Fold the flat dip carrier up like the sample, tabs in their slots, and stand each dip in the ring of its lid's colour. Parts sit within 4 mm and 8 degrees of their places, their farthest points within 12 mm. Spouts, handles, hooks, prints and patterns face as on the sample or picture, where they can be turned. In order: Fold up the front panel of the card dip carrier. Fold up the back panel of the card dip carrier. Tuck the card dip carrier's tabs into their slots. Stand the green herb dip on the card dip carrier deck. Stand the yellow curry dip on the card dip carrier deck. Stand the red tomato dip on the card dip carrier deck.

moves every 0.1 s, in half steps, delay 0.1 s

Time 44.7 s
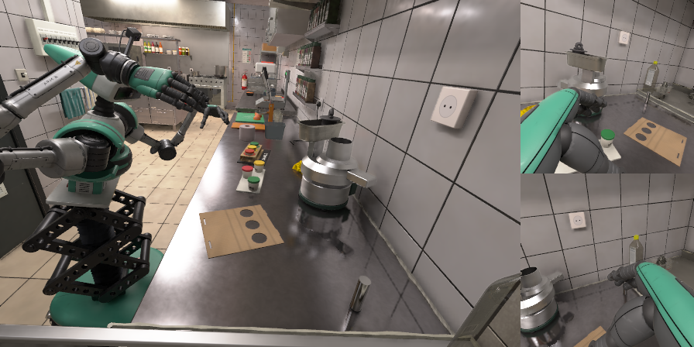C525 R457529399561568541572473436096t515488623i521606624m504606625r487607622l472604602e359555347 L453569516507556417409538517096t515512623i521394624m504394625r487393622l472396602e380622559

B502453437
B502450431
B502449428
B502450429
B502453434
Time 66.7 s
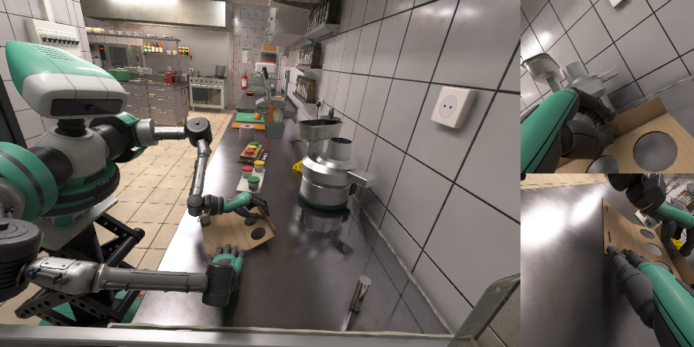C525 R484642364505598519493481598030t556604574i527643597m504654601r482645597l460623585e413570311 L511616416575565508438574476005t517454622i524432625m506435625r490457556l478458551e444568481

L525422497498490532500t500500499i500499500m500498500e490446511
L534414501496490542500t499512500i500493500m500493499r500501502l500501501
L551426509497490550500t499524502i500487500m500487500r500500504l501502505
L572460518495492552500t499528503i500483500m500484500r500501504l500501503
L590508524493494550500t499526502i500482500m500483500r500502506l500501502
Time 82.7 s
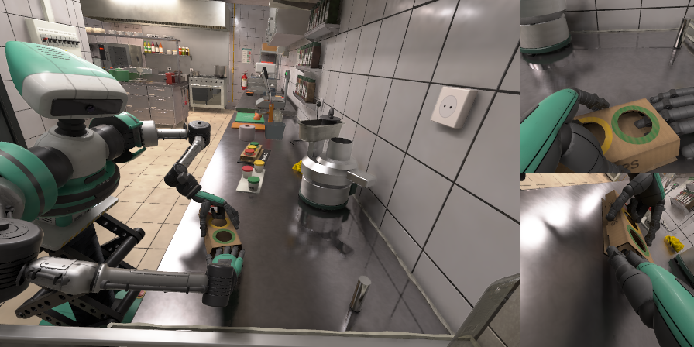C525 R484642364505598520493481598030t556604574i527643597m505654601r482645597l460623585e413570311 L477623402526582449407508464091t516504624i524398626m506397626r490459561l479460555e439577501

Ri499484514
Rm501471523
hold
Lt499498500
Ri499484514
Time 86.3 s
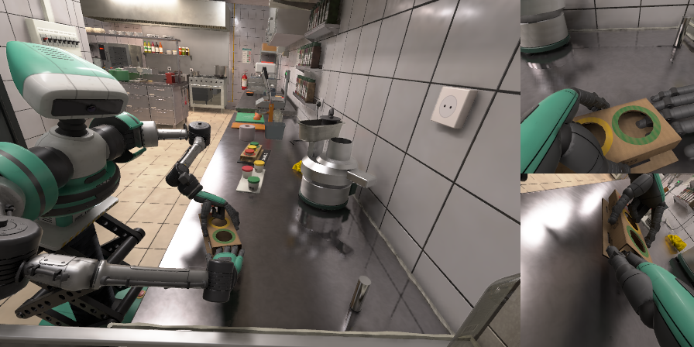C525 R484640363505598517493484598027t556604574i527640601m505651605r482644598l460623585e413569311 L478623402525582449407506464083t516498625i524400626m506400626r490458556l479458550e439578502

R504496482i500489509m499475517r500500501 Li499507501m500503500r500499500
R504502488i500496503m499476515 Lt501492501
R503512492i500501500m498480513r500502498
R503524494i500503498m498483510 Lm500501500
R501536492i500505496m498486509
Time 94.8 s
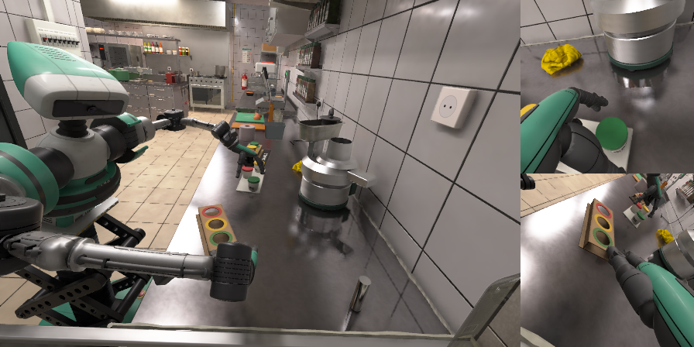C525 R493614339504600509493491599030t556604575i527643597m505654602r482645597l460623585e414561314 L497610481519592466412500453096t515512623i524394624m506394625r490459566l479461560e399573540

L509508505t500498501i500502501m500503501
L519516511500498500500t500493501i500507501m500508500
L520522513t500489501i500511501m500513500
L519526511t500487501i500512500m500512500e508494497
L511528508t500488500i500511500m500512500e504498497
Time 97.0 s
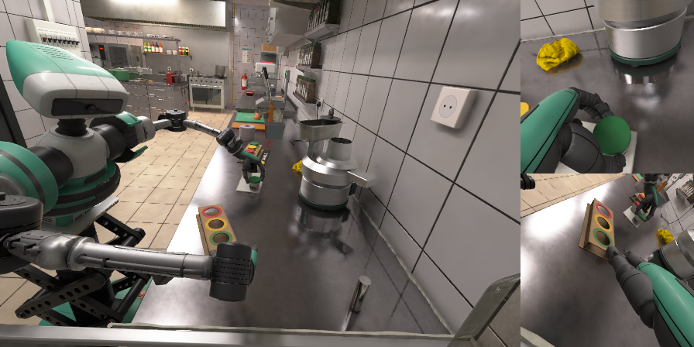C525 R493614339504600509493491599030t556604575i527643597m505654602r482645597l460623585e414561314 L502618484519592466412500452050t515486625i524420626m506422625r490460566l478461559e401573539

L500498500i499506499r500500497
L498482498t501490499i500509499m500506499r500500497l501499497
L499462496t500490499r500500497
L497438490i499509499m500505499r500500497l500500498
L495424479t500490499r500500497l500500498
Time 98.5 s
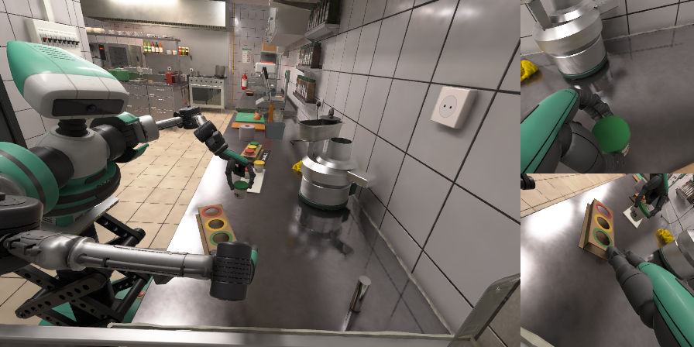C525 R493614340504600509493491599030t556604575i527643597m505654602r482645597l460623585e414561314 L489600432514592464407500464045t515483624i524422626m506424625r490458556l478458551e427563519

L473504385500510500500e550488414
L474506394500508500500e542492417
L478514412e532498426
L481522429498502500500e525506437
L487520446e517506452
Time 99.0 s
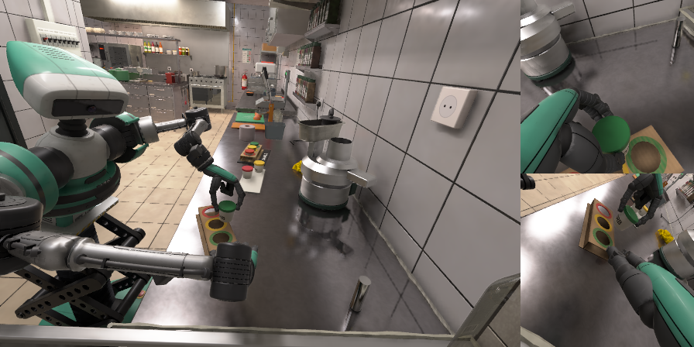C525 R493614339504600509493491599030t556604575i527643597m505654602r482645597l460623585e414561314 L482603401511592463404500470045t516483624i524422626m506424625r490458556l478459551e439561496

L491516462
L494508481
hold
hold
hold
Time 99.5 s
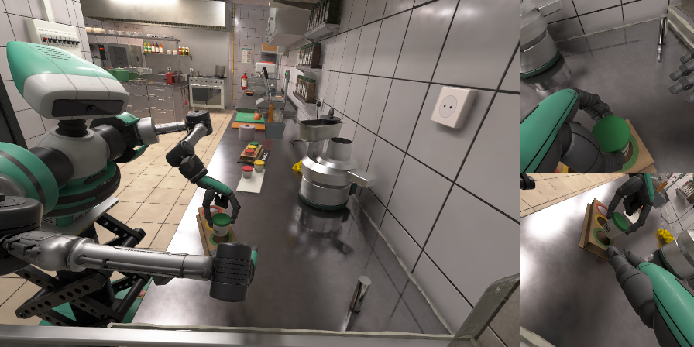C525 R493614339504600509493491599030t556604575i527643597m505654602r482645597l460623585e414561314 L480606392511592463404500471045t516483624i524422626m506424625r490458556l478459551e442562488

L498510498500498500500t500490499i500506499m500503500r500499500
L498522498t500492499i500505499m500502500
L500532498500498500500t500493499
L500536500500498500500t500494499i499504499
L500534500t501495500i499504500m500502500r500500501l501500501
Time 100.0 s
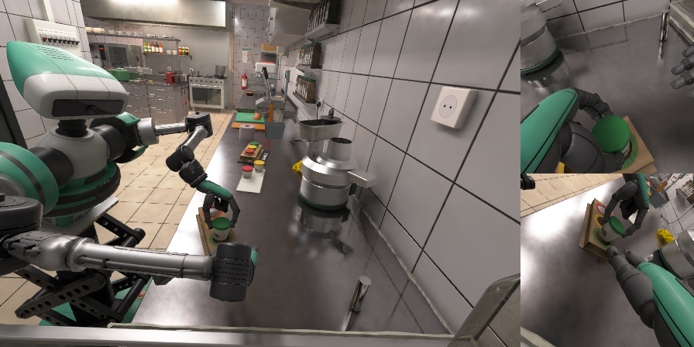C525 R493614339504600509493491599030t556604575i527643597m505654602r482645597l460623585e414561314 L480611392512592463405500470045t515483624i524421625m506424625r490457556l478459551e442564488

L500528500m500501500r500501501
L500522500i500505500r500501502l501500502e500504498
L498516500t500495499
L498506500l500501501
Lr500500501l500501501
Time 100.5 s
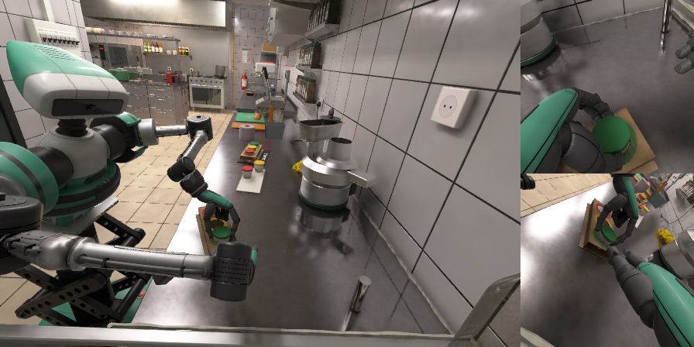C525 R493614339504600509493491599030t556604575i527643597m505654602r482645597l460623585e414561314 L480618392512592463405500469046t515483625i524421626m506424625r490458558l479459553e443567487

hold
Lt501495500
L498502500500500500500
L498504500501500496500
L496504499501500490500
L496504499500500488500
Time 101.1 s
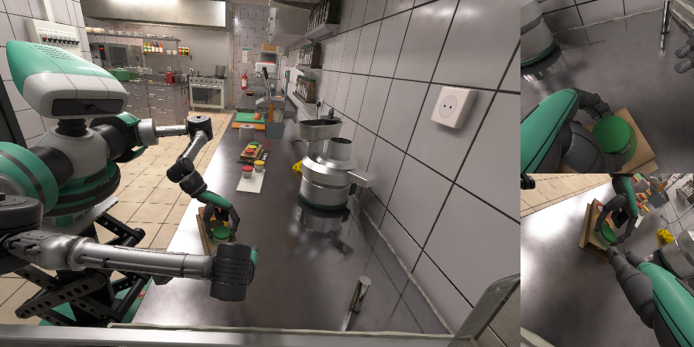C525 R493614339504600509493491599030t556604575i527643597m505654602r482645597l460623585e414561314 L480618392514592463405502469046t515484625i524422626m506424625r490458559l478460553e443567487

L496502499500500488500
hold
hold
hold
Lt500498500i499502500m500501500
Lt501500500i500501500m500501500
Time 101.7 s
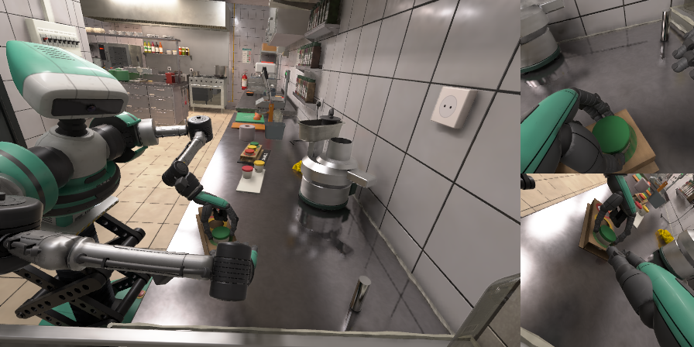C525 R493614339504600509493491599030t556604575i527643597m505654602r482645597l460623585e414561314 L480618392521591463405509469046t515484625i524422626m506424625r490458559l478460553e443568487

Lt500501500i500499500m500499500
Lt500502500i500498500m500498500
Lt500503500i500498500m500497500
Lt500504500i500498500m500497500
Lt500511500i500493500m500491500r500500502l500500502
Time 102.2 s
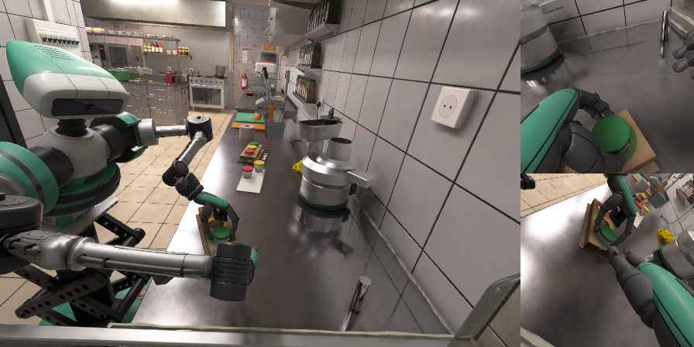C525 R493614339504600509493491599030t556604575i527643597m505654602r482645597l460623585e414561314 L480619392521591463405509469049t516484624i524419626m506421626r490458559l478460553e443568487

Lt499519500i500488500m500487500r500500503l500500503
Lt499520499m500488500r500500503l500500503
Lt498517498
Lt499503499r500500502l500500502
Lt500496501i499500500
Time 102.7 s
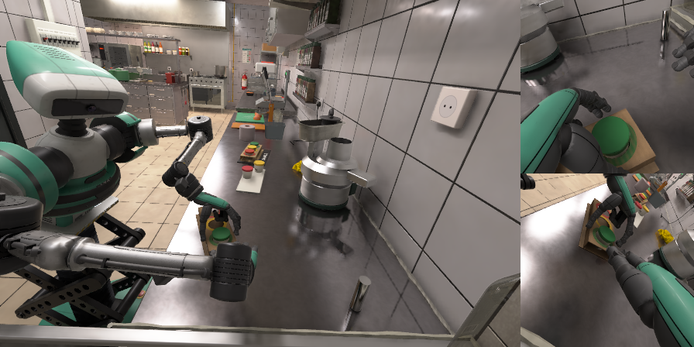C525 R493614339504600509493491599030t556604575i527643597m505654602r482645597l460623585e414561314 L480619392521591463405509469085t515506623i524407626m506406626r490458563l478460557e443568487

Lt500494501r500500502
Lr500501501
Lt500498500r500501501l501501501
Lt500499500r500501501
hold
L500498500r500501501l500500501
L500488500
L500474500
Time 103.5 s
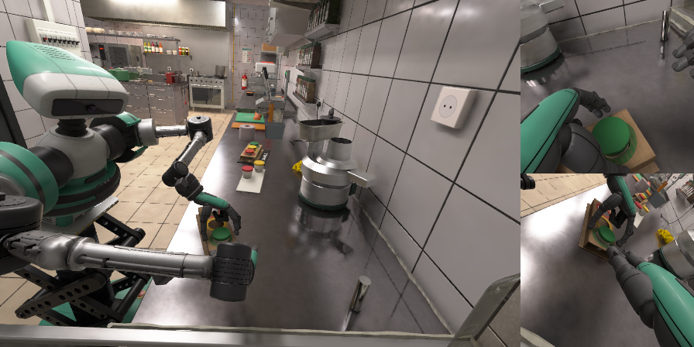C525 R493614339504600509493491599030t556604575i527643597m505654602r482645597l460623585e414561314 L480619392521591463405509469078t515500624i523407626m506406626r490460566l479461559e443567487

L501458506
L502440518e492468517
L506446547500496500500e484470542
L513470584500494502500e474490575
L518490609500494502500e463504594
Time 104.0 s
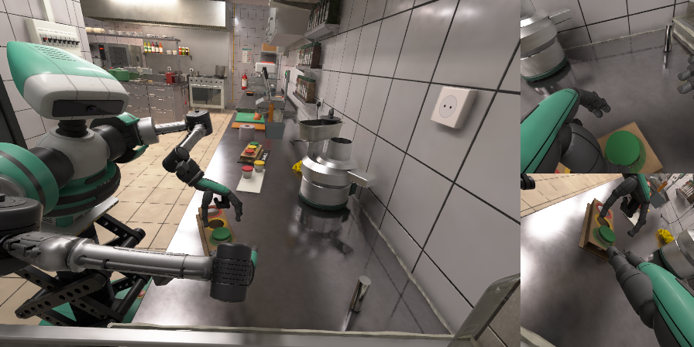C525 R493614339504599509493491599030t556604575i527643597m505654602r482645597l460623585e414561314 L481607399521591463406509467078t515500624i523407626m506406626r490460566l478461560e439562497

L518500620500494502500e452508600
L518502621500492502500e442510601
L518502620499492504500e435512594
L518502620499492504500
L518502620500492502500
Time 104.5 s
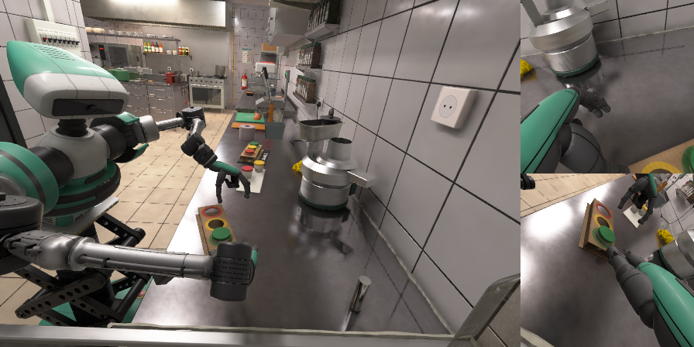C525 R493614339504599509493491599030t556604575i527643597m505654602r482645597l460623585e414561314 L486607432521591464408506461078t515500624i523407626m506406626r490460566l478461560e423565523

L518502621500492502500
L518500621500492502500
L518500620500492502500
L518502620500492502500
L518500620500492502500
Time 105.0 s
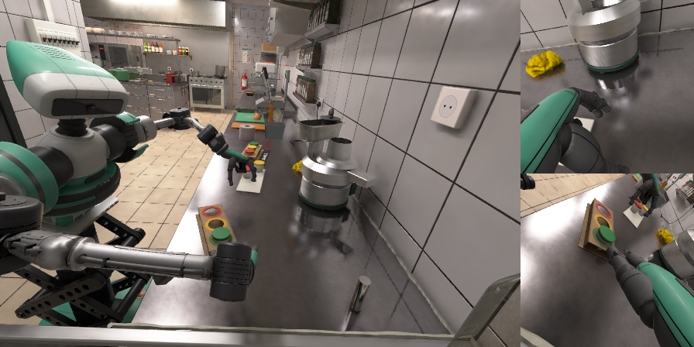C525 R493614339504599509493491599030t556604575i527643597m505654602r482645597l460623585e414561314 L491607465522591465411504455078t515500624i523407626m506406626r490460566l478461560e402571538

L518500620500492502500
L518502620500492502500
L518500620500492502500
L518500621500492502500
L520502622500492502500
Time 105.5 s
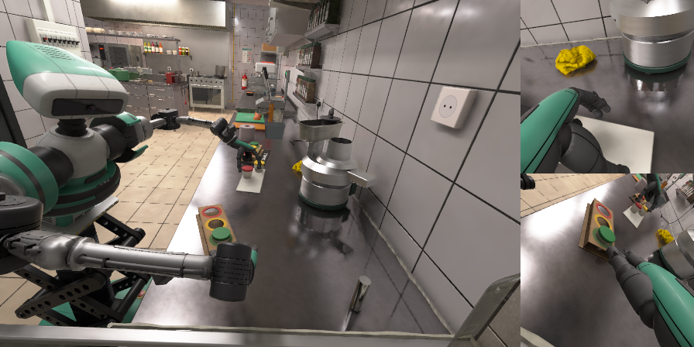C525 R493614339504599509493491599030t556604575i527643597m505654602r482645597l460623585e414561314 L497607498523591466414502448078t515500624i523407626m506406626r490460566l478461560e388574543

L519500616500492502500
L516500607500494502500
L513500586500494502500
L510500560
L506500531
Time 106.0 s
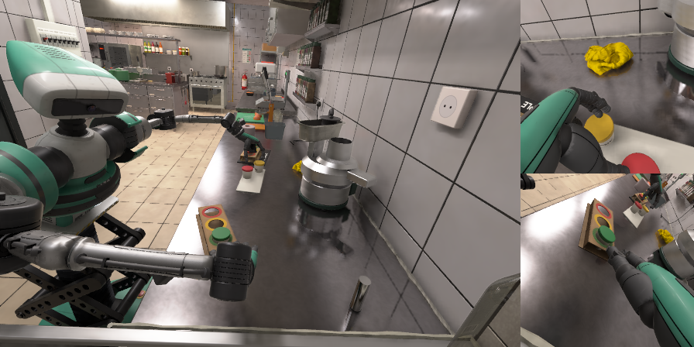C525 R493614340504600509493491599030t556604575i527643597m505654602r482645597l460623585e414561314 L501608525523591466417500444078t515500624i523407626m506406626r490460566l478461560e386574544

hold
L500498500
hold
hold
L507508507500498500500t500495500i500504500m500505500
L516516514t500490500i500509500m500510500
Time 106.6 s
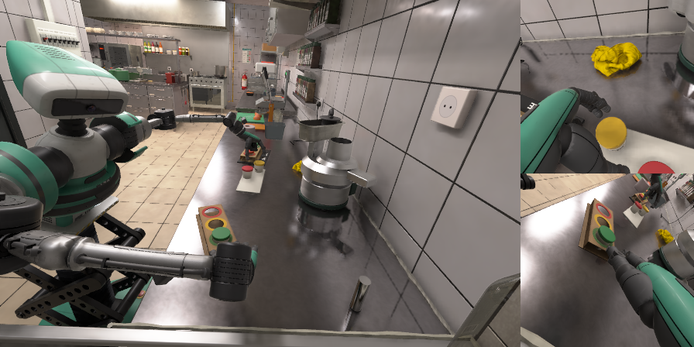C525 R493614339504600509493491599030t556604575i527643597m505654602r482645597l460623585e414561314 L502608529523591467418500443078t515500624i523407626m506406626r490460566l478461560e386574544

L520524517t500497500i500499500m500501500
L518528515t500493500i500502500m500503499r500500498l501500498
L511526508t500497500i500502500m500504500r499500500l501500500
L504522501i500502500m500505500r500500501
L500512500t500499500i500502500l500500501
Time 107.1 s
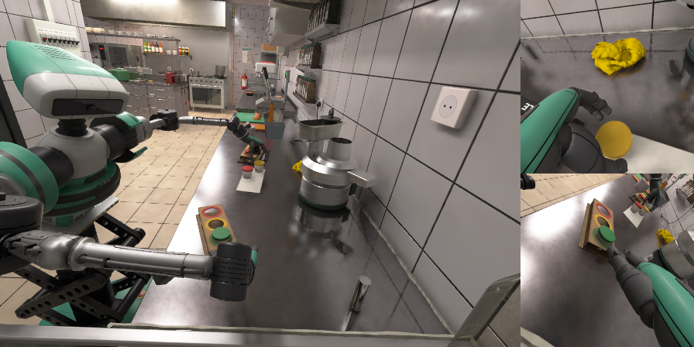C525 R493614340504600509493491599030t556604575i527643597m505654602r482645597l460623585e414561314 L506614532523591467418500443063t515491625i523412626m506414625r490460565l479461559e389574543

L500504500i500503500
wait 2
Lt500497500i500499500m500502500r500500499
L500500500t500499500i500500499r499500500
Lt500493500i500506500m500508500
Lt500490500i500511500m500505500
Lt500495500i500511500m500505500
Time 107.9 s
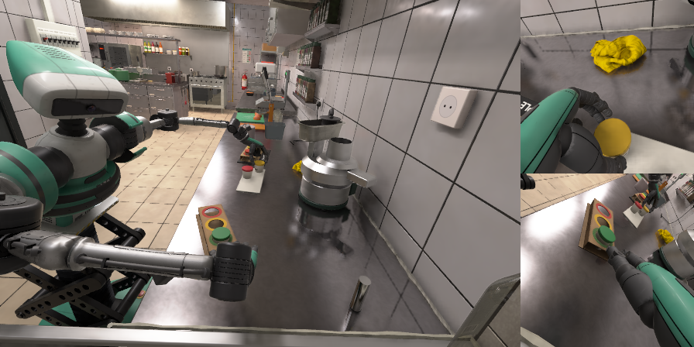C525 R493614339504600509493491599030t556604575i527643597m505654602r482645597l460623585e414561314 L506616532523591467418500443055t515488625i523417625m506419626r490460566l479461560e390574543

L498498500t500498499i500498499m500502499r501500500
L498486500t500493499i500499499m500504499r501500498l500500498
L498466498t501488498i500501499m500505498r500500497
L499442492i500504500r500500497l501500497
L496426481t500488499i499506500m500508499r500500497
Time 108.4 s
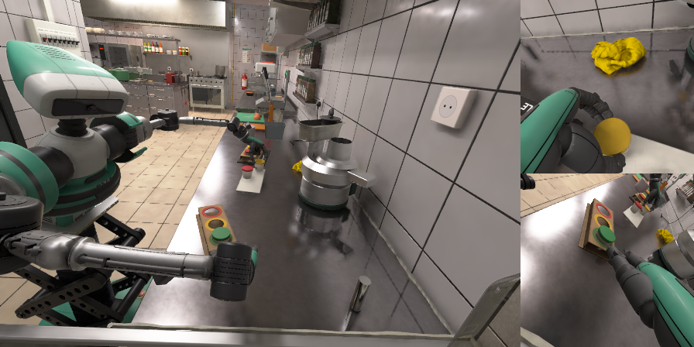C525 R493614340504600509493491599030t556604575i527643597m505654602r482645597l460623585e414561314 L506611532523591467418500442049t515485624i524420625m506421625r490460564l478461558e390574543

L490432456500502500500t500489499r500500497l501499497
L481450429502506500500m500508499r500500497
L475474404502508500500r500500497l500500498
L471492387500508500500r500499497l500500498
L470502381500510502500
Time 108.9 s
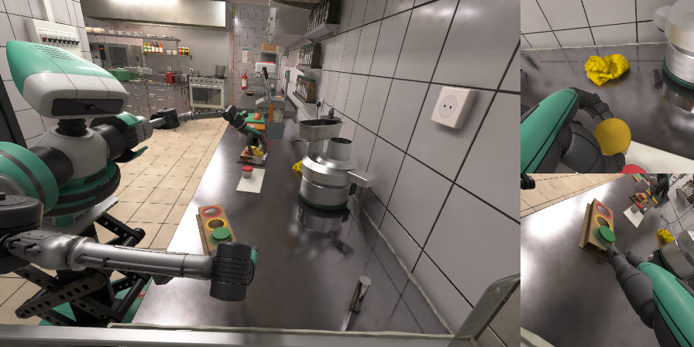C525 R493614339504600509493491599030t556604575i527643597m505654602r482645597l460623585e414561314 L501599514522592467416501446048t515485624i523421625m506422626r490460560l479460554e390573543

L468502381500510502500r500499498l500499498
L468502381500510500500
L470502381500510500500e534494490
L470502379500510502500r499499499l500499499e544486486
L468500381500510502500e551488479
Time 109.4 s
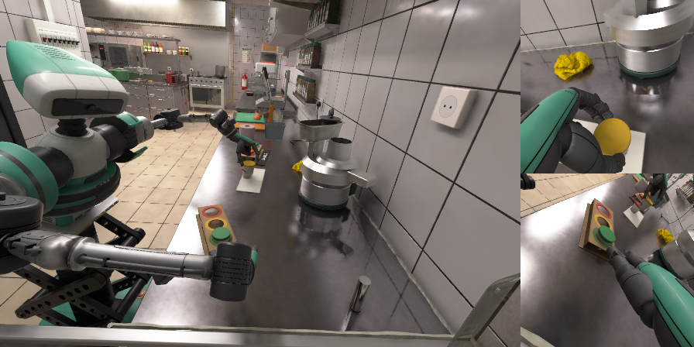C525 R493614339504600509493491599030t556604575i527643597m505654602r482645597l460623585e414561314 L494599485519592466412501453048t515485624i523422625m506422626r490459557l479459552e396572541

L470500381502510500500e560492472
L470502381500510500500r500498499l500500499e565488464
L468500381500510502500
L468500381500508502500
L470502381500510500500
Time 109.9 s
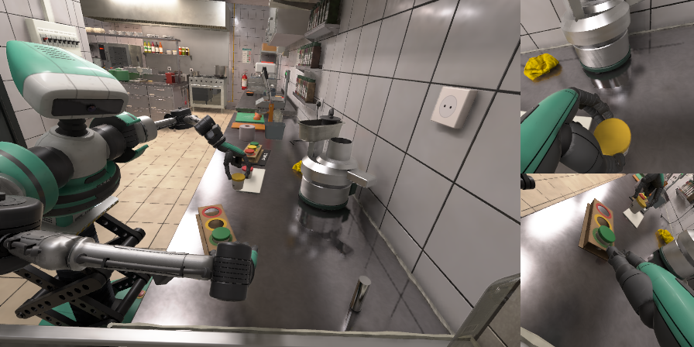C525 R493614339504600509493491599030t556604575i527643597m505654602r482645597l460623585e414561314 L485600452515592465408500461048t515485624i523422625m506422626r490457556l478458551e412569532

L471502383500510500500
L472504393500508500500e564486428
L474510406500506500500e554486431
L478516420500504500500
L483522433
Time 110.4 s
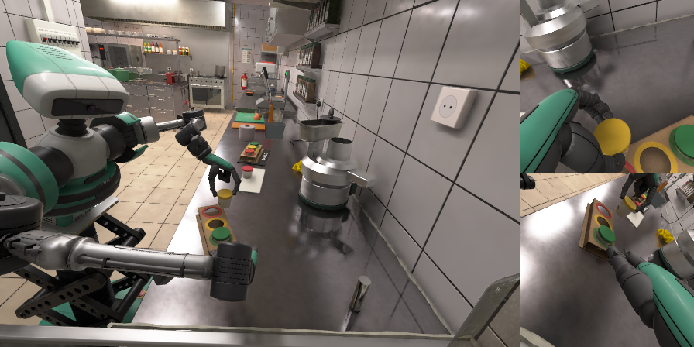C525 R493614339504600509493491599030t556604575i527643597m505654602r482645597l460623585e414561314 L477602419512593464405500468048t515485624i523422625m506422626r490457556l478458551e433566511

L487520450
L488516466
L494508483
hold
hold
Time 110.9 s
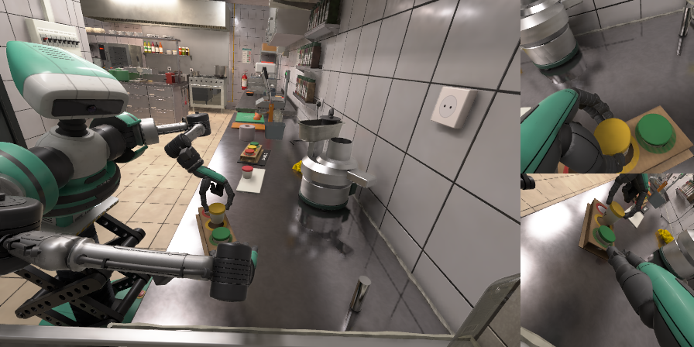C525 R493614339504600509493491599030t556604575i527643597m505654602r482645597l460623585e414561314 L474606409512593464405500468048t515485624i523422625m506422626r490457556l478458551e438567503

hold
L498510502t500490499i500503500m500506499
L498522502500502500500t500492499
L500532502t500493500i500502500m500505499
L500536502t500494500r500501501l501500501e500510502
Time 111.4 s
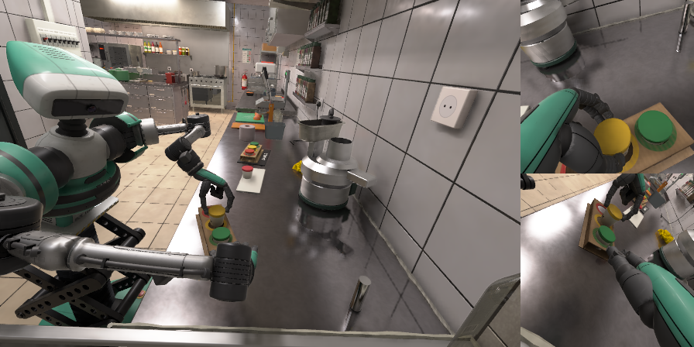C525 R493614339504600509493491599030t556604575i527643597m505654602r482645597l460623585e414561314 L474610409512593464405500469048t515485624i523421626m506422626r490457556l478458551e437569504

L500532500
L500526500i500502500m500504499r500501502l501501502
L500522500t500494499i500501500
L500518502
Lr500500501l500500501
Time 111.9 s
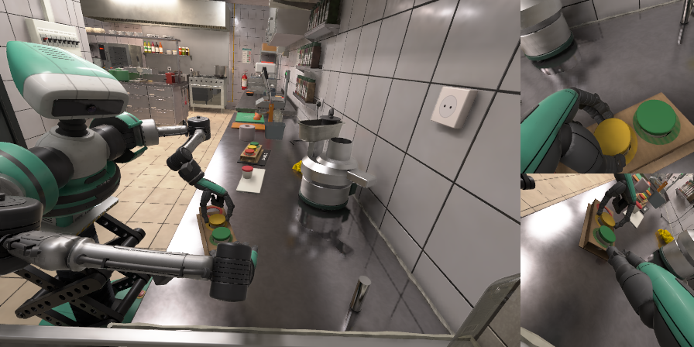C525 R493614339504600509493491599030t556604575i527643597m505654602r482645597l460623585e414561314 L474618409512593464405500469049t515486625i524421626m506422626r490458558l479459553e438572504

L500504500
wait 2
Lt500496500m500502500
Lt500499500i500501500m500501500
Lt500501500i500499500m500499500
Lt500501500i500498500m500498500
Lt500501500i500497500m500497500
Lt500502500i500497500m500496500
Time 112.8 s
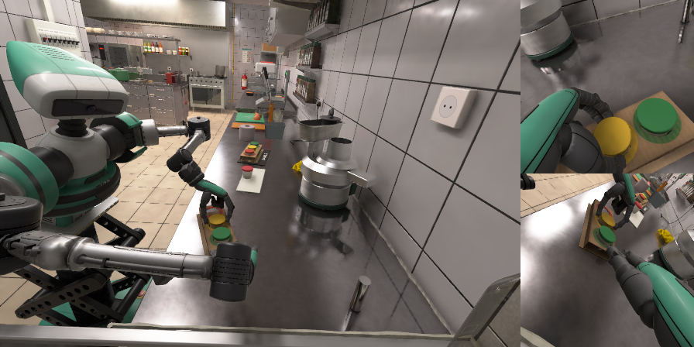C525 R493614339504600509493491599030t556604575i527643597m505654602r482645597l460623585e414561314 L474618409512593464405500469052t515488624i524419626m506422625r490458559l478459553e438572504

Lt500506500i500495500m500491500r500500501l500500501
Lt500510500i500490500m500484500r500502503l501502503
Lt500510500i500490500m500481500r500502504l500501504
Lm500484500l500501504
Lm500497500r500501503
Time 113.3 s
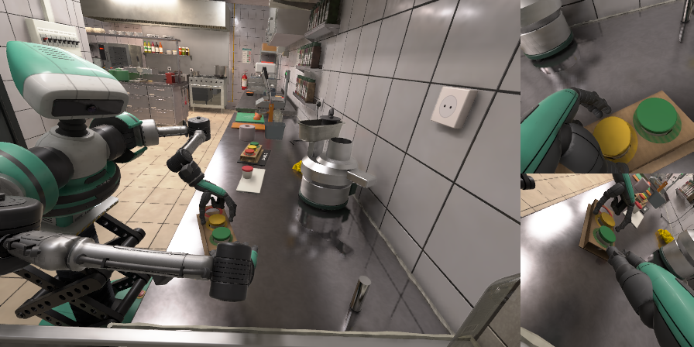C525 R493614339504600509493491599030t556604575i527643597m505654602r482645597l460623585e414561314 L474619409512593464405500469079t515499624i524408626m506402625r490460563l478461557e438572504

Lm500504501r500500502
Lr500500502l501500501
Lm500503500r500500502
hold
L500496500
L500492500
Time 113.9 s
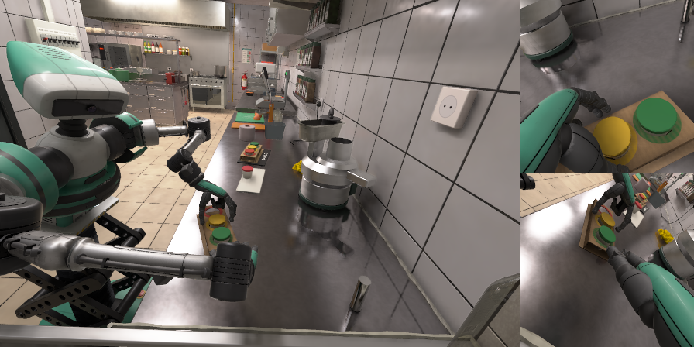C525 R493614339504600509493491599030t556604575i527643597m505654602r482645597l460623585e414561314 L474619409512593464405500469078t515500624i524407626m506406625r490460566l479461559e438572504

L500480500
L500466502
L501446510e493472509
L503434525
L508452564500496500500
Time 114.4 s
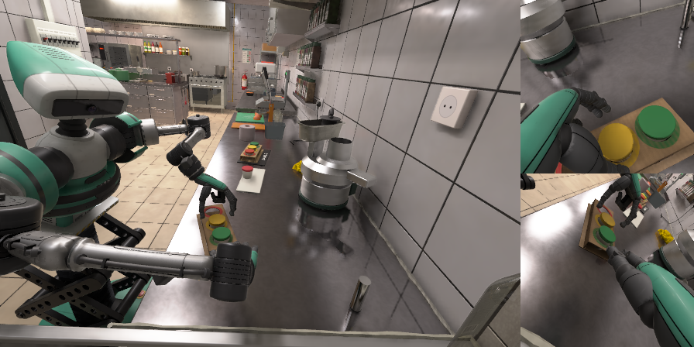C525 R493614339504600509493491599030t556604575i527643597m505654602r482645597l460623585e414561314 L474609411512593464405500469078t515500624i524407626m506406625r490460566l479461559e436567506

L513482601500492500500
L514496621500490500500e429506595
L513500625500490500500e419506588
L514502623500492500500e412512581
L514504623500492500500e408516570
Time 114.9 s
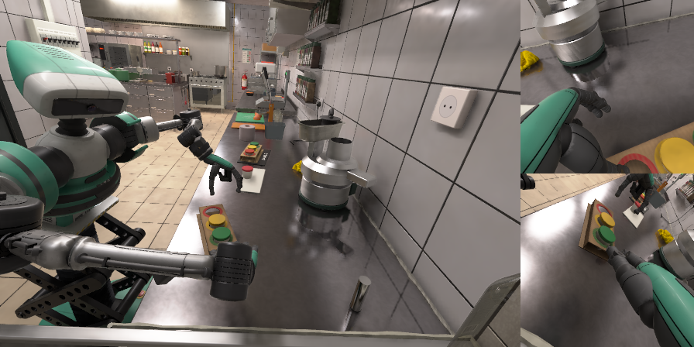C525 R493614340504600509493491599030t556604575i527643597m505654602r482645597l460623585e414561314 L478605436515592465407500462078t515500624i524407626m506406625r490460566l479461559e422568525

L515502625500490500500
L515500625500490500500
L514502623500490500500
L516502623502490500500
L515502625502492500500
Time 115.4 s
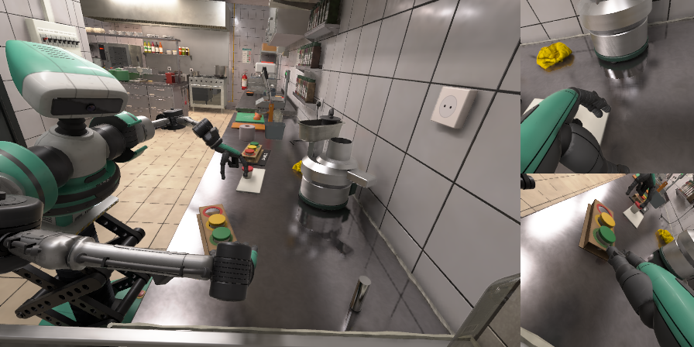C525 R493614340504600509493491599030t556604575i527643597m505654602r482645597l460623585e414560314 L482606470518592466411500455078t515500624i524407626m506406625r490460566l479461559e396572541

L516502623500492500500
L514502617500490500500
L512502605500492500500
L510500576500494500500e475506505
L506500547e488506502
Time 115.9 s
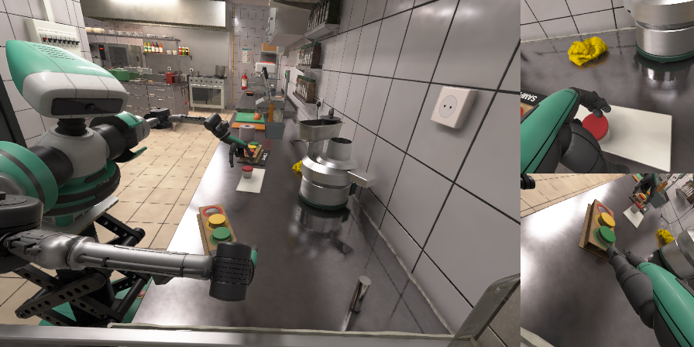C525 R493614340504600509493491599030t556604575i527643597m505654602r482645597l460623585e414561314 L486606505520592467415500447078t515500624i524407626m506406625r490460566l479461559e379574545

L503500523e494504503
Le498500502
L498498500500498500500
hold
hold
